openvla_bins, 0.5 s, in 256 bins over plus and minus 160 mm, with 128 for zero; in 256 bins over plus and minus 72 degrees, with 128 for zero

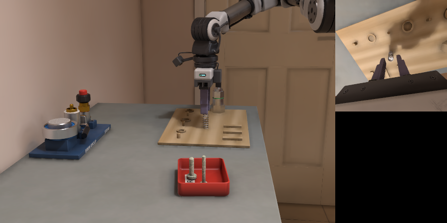R 108 -10 1156, 2 96 26, 22 -26 94, 30. Base. Camera 360, -2 -97 -26

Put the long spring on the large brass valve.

128 141 131 128 128 128 71 128 128 128
